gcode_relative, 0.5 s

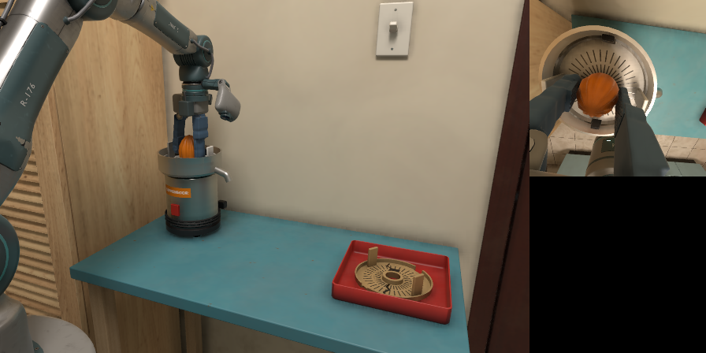R 652 -34 213, 1 0 -100, -30 -95 0, 57. Camera -249 -461 439, 92 26 -28, 27 -96 0

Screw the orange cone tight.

G91 G1 X-11.0 Y7.7 Z-0.2 A0.1 B0.0 C-27.9 S46.6
